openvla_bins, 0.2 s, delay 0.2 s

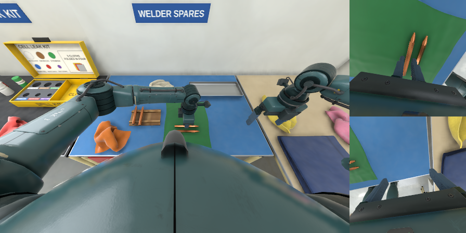R 362 22 472, 0 58 81, 100 1 0, 110. L 61 38 609, 1 58 82, -1 82 -58, 19. Base. Head 0 54. Camera 1350, 0 -58 -81

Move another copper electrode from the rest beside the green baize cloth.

128 128 128 128 128 128 255 123 122 122 127 117 112 44 128 128 128 128 128
